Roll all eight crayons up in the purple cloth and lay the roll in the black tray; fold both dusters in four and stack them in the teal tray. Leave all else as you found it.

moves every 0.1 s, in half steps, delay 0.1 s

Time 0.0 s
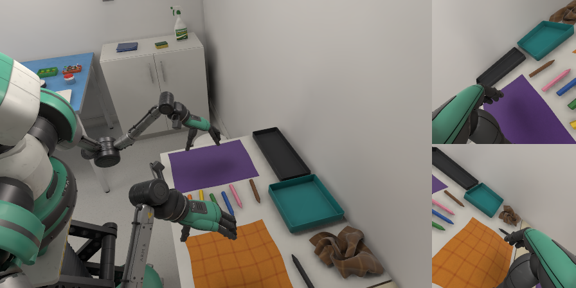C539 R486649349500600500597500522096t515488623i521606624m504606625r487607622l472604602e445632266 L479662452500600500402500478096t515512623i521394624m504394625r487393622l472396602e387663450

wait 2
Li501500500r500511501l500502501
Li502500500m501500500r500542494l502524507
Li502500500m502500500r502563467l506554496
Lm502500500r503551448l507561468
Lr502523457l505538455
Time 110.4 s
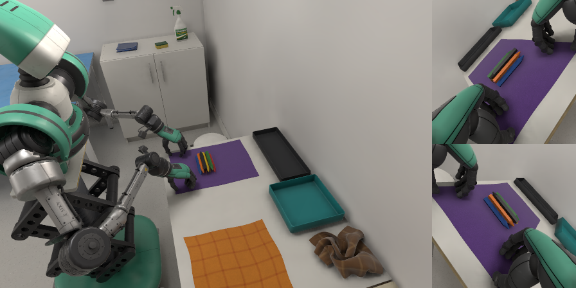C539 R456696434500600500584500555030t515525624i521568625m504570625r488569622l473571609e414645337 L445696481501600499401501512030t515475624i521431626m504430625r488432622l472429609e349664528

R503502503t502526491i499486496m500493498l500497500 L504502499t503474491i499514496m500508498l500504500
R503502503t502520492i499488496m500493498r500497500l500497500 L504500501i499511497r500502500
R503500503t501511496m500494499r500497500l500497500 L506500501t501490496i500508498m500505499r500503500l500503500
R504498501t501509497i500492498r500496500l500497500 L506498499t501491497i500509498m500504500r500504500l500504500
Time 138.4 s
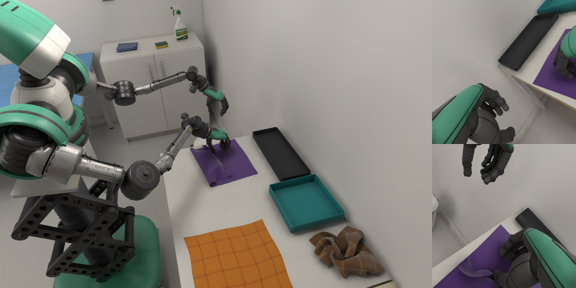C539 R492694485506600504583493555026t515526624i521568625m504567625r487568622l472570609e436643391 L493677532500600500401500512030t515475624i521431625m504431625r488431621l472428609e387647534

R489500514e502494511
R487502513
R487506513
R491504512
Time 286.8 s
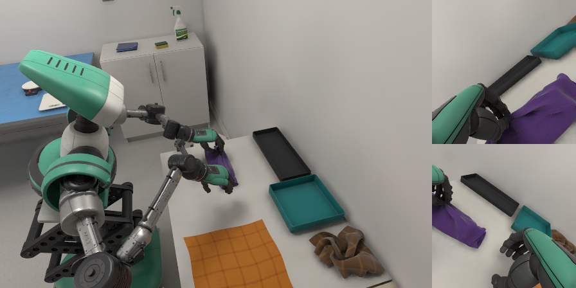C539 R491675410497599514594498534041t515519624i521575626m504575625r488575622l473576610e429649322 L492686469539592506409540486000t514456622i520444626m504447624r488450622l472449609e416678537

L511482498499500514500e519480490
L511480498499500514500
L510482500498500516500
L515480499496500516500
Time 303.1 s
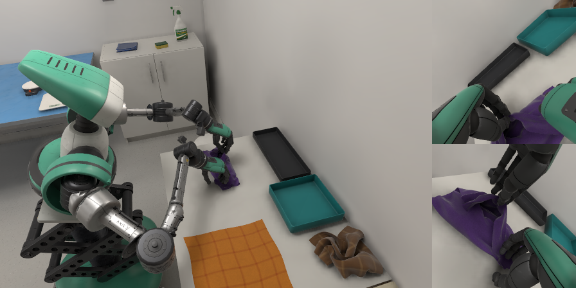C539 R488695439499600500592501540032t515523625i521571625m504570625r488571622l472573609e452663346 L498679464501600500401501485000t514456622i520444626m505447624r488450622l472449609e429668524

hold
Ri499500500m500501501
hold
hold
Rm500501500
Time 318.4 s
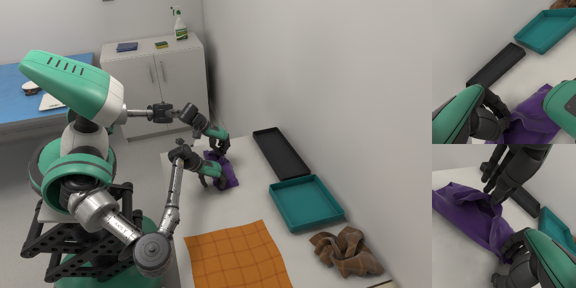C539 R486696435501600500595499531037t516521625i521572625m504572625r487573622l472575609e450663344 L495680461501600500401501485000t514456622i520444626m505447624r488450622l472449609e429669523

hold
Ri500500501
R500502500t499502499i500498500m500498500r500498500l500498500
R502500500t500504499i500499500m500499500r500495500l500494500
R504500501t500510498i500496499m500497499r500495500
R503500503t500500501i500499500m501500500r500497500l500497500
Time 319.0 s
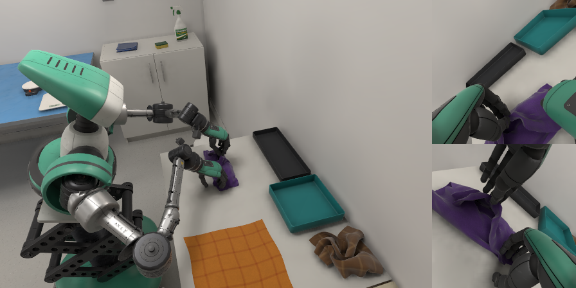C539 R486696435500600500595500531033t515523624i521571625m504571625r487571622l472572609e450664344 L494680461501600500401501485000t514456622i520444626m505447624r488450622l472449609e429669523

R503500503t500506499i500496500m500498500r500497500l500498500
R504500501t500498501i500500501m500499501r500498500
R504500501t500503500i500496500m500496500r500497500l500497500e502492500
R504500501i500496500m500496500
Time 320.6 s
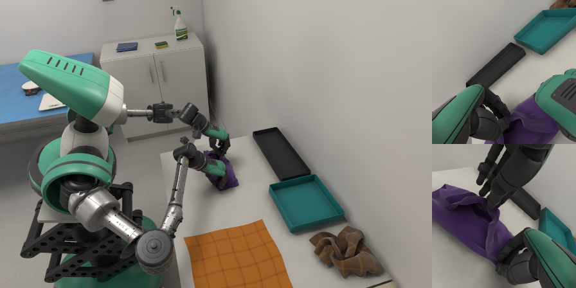C539 R490696436500600500595500531001t515539624i521555625m504556625r487550622l473552610e451663345 L495680461501600500401501485000t514456622i520444626m505447624r488450622l472449609e429669523

Rt500506500i500495500m500495500
Ri500494499m500495500
Rt500508498i500496499m500499499
Rt501520493i499488495m500494497
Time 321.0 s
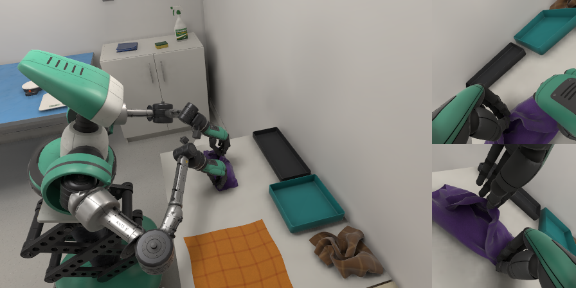C539 R490696436500600500595500531000t515540626i521553626m504551626r487547622l472549610e451663345 L495680461501600500401501485000t514456622i520444626m505447624r488450622l472449609e429669523

Rt503531487i498483493m501491496
Rt504535485i497481492m501490496
Rt505535485m501490496
hold
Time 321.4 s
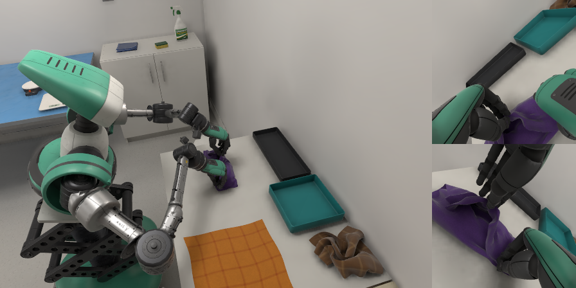C539 R490696436500600500595500531000t513542626i520551625m504549626r487547622l472549610e451663345 L495680461501600500401501485000t514456622i520444626m505447624r488450622l472449609e429669523

hold
Rt504535484m501490495
hold
hold
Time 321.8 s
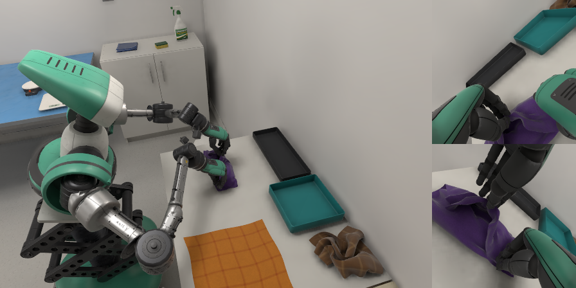C539 R490696436500600500595500531000t515542626i522550626m505549626r487547622l472549610e451663345 L495680461501600500401501485000t514456622i520444626m505447624r488450622l472449609e429669523

R500502500
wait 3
R502494500
R504486499
R506480499
R508478500500498500500
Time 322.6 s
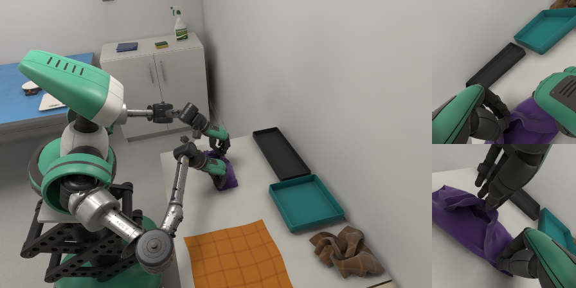C539 R490695436500600500595500531000t515542626i522550626m506549626r487547622l472549610e451662345 L495680461500600500401500485000t514456622i520444626m505447624r488450622l472449609e429669523

R510478500500496500500
R515480499500494500500
R517480498500492500500
R517480498500492500500
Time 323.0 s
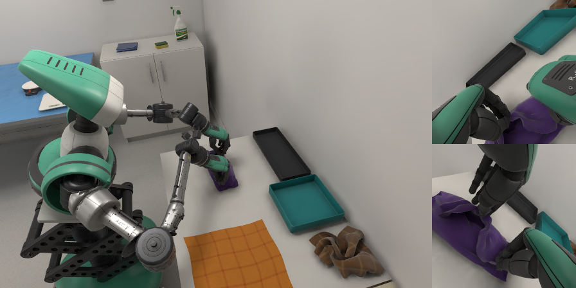C539 R493690436500600500594500534000t515543626i522550626m506549626r487547622l472549610e452661346 L495680461501600500401501485000t514456622i520444626m505447624r488450622l472449609e429669523

R517480498500492500500
R517482498500494500500
R511488498500496500500
hold
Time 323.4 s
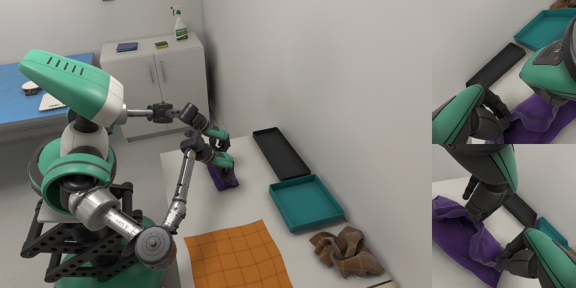C539 R497686435500600500592500539000t515543626i522550626m506549626r487547622l472549610e452659346 L495680461501600500401501485000t514456622i520444626m505447624r488450622l472449609e429669523

hold
hold
hold
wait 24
L515494508
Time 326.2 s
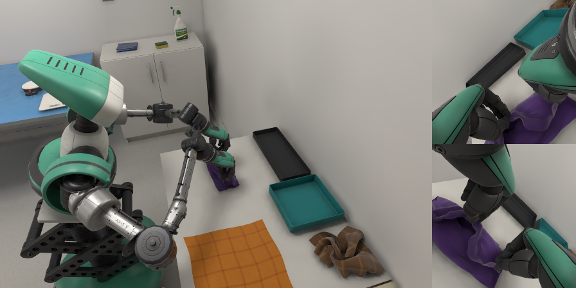C539 R497685435500600500592500539000t515543626i522550626m506549626r487547622l472549610e453659346 L495680461501600500401501485000t514456622i520444626m505447624r488450622l472449609e429669523

R498502500 L530488513500502500500
L533486516
R500500500 L531488516500504500500
R504498501500494500500 L529492517500514498500
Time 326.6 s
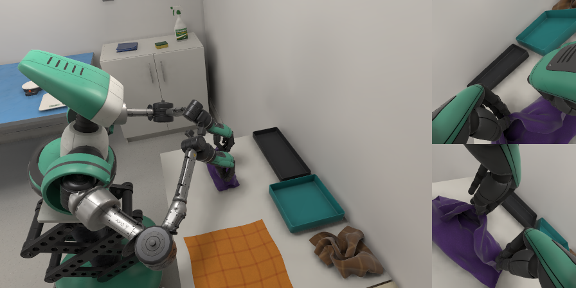C539 R497686435500600500592500539000t515543626i522550626m506549626r487547622l472549610e452659346 L500678463500600500401500486000t514456622i520444626m505447624r488450622l472449609e430667523

R508496500500488500500 L524496518500522498500
R513494499500486500500 L523500518500526500500
R516492500500486498500 L523502518500528500500
R520492501500484498500 L523506516500526500500
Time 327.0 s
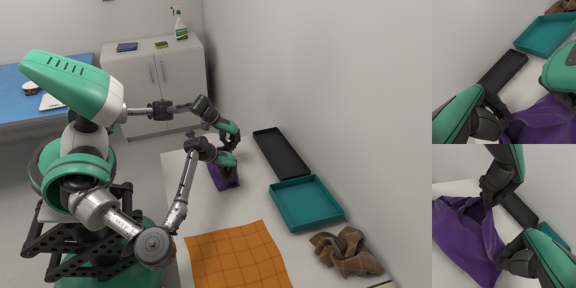C539 R498685435500600500589500545000t515543626i522550626m506549626r487547622l472549610e452659345 L505677466501600500400501498000t514456622i520444626m505447624r488450622l472449609e430666525

R524492502500480500500 L522510511498522500500
R528490503500478500500 L522512509498520500500
R533490502500478500500 L522514509500520498500
R536492502502478500500 L523516507500522498500
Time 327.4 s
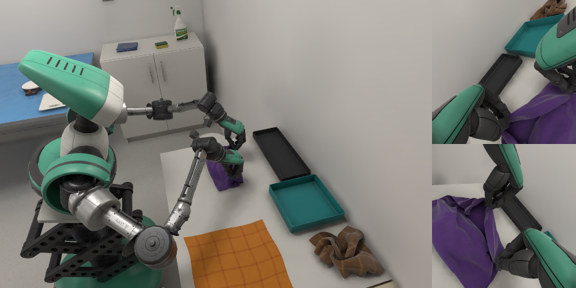C539 R503684436500600500583500556000t515543626i522550626m506549626r487547622l472549610e453659346 L510679469500600500401500517000t514456622i520444626m505447624r488450622l472449609e429667526

R538496503502480500500e508494510 L523520507500520500500
R540504503500486500500 L525526506500512500500
R542510506 L525530506
R544518506500496498500 L523530506
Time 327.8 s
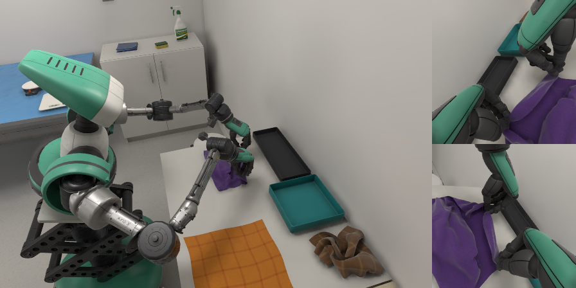C539 R512683436500600500572500569000t515543626i522550626m506549626r487547622l472549610e455658349 L516684471500600500405500531000t514456622i520444626m505447624r488450622l472449609e429667525

R544522506500496498500 L521530505
R540526503 L518528504
R536530502 L514522503
R533532502 L510516502
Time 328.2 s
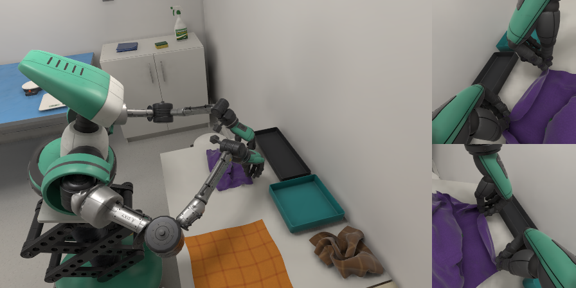C539 R522688438500600500571500571000t515543626i522550626m506549626r487547622l472549610e457660354 L521691472500600500405500532000t514456622i520444626m505447624r488450622l472449609e429669523

R526530502 L506514501
R516518500 L504508501
hold
R500500500
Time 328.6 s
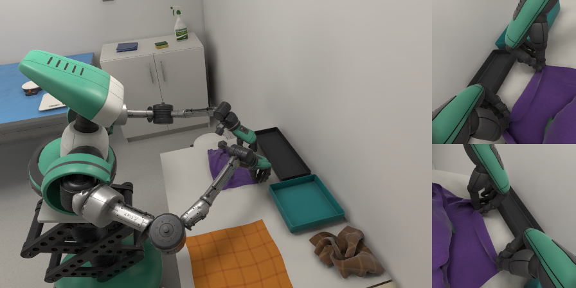C539 R528694438500600500571500571000t515543626i522550626m506549627r487547622l472549610e458662357 L523694473500600500405500531000t514456622i520444626m505447624r488450622l472449609e430670522

Lm500506497
hold
hold
L498500500t503487494i501511495m500502498r500497500l499497500
R498498500500498500500 Lt501503500i501500499m500494500r500491500l499491500
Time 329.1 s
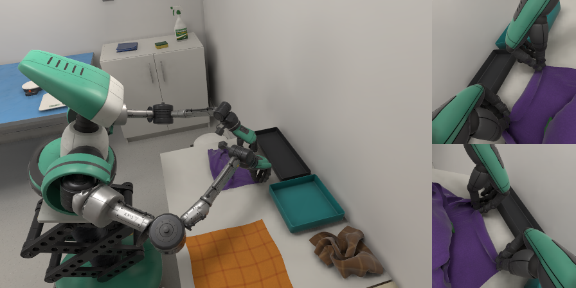C539 R528694438500600500571500571000t515543626i522550626m506549627r487547622l472549610e458662357 L523694473501600500405500531000t514456622i520444626m504447624r488450622l472449609e430670522

L500500500t501514502i501492500m500490501r500487500l500487500
L500500500t500516503i500491500m500489502r500491500
Lt500513502m500494501r500493500l500493500
Lt500505501i500497500l500496500
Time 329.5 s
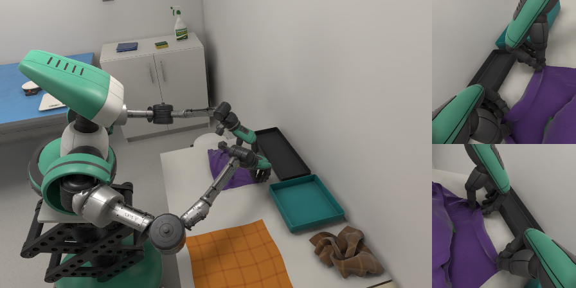C539 R528694438500600500570500571000t515543626i522550626m506549627r487547622l472549610e458662357 L523694473501600500405500531017t515469624i521437625m504436625r488438622l472436609e430670522

R500498500 Lt500501500
Lr500499500
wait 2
L498498500
L498492500500502500500t500503500i500497500m500497500r500497500l501497500
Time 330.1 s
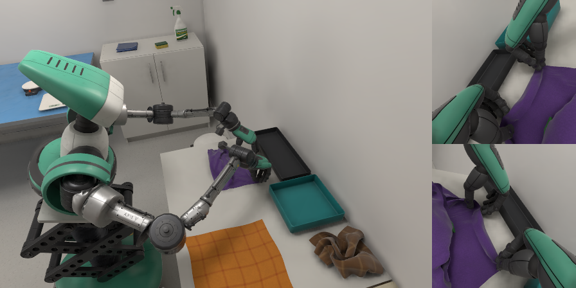C539 R528694438500600500570500571000t515543626i522550626m506549627r487547622l472549610e458662357 L523694473501600500405500531021t515471624i521435625m504436625r488435622l472433609e429670522

L498482500498506500500t500507500i500494500m500493500r500493500l501493500
L496474499499510498500i500494500l500494500
L492470498499514498500t500504500
L489468495499516498500
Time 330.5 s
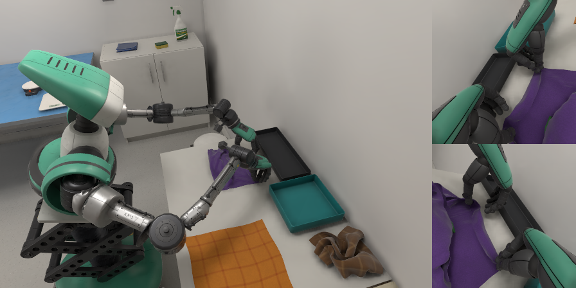C539 R528694438500600500570500571000t515543626i522550626m506549627r487547622l472549610e458662357 L522690473501600499407502537033t515477624i521429625m504429625r488429622l473427609e430669523

L482472490500524498500e500488510
L477478484500532498500
L472482481498536500500
L468484478498536500500
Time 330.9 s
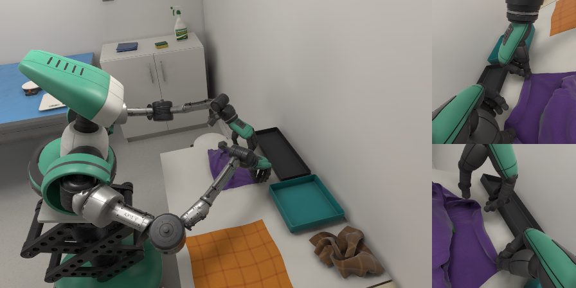C539 R528694438500600500570500571000t515543626i522550626m506549627r487547622l472549610e458662357 L519685470503600499414503552034t515478624i521429625m504429625r488428622l472426609e429667525

L466486478498536500500
L464492477498536500500
L464496477498536500500
L464500477498536500500
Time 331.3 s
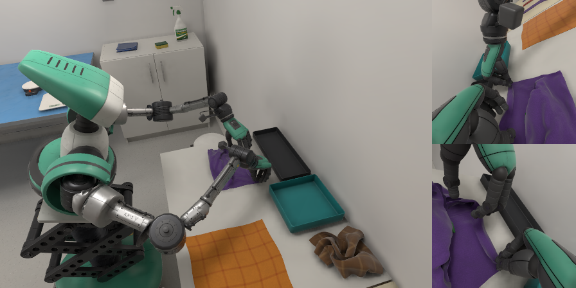C539 R528694438500600500570500571000t515543626i522550626m506549627r487547622l472549610e458662357 L510682465503600497434504575034t515478624i521429625m504429625r488428622l472426609e429668525

L464506477498538500500
L468512480498534500500
L477514486498520500500
L485516492
